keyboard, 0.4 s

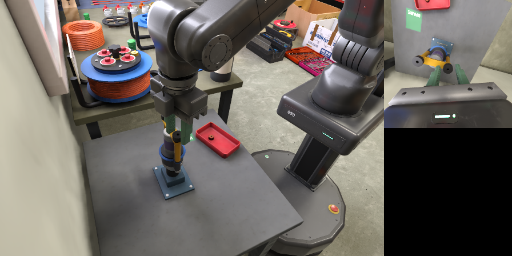R -15 355 360, 0 100 0, 71 0 -70, 36. Base. Camera 1265, 3 69 73, 100 -4 0

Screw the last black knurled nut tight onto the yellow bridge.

> a3 r61 w9 z40
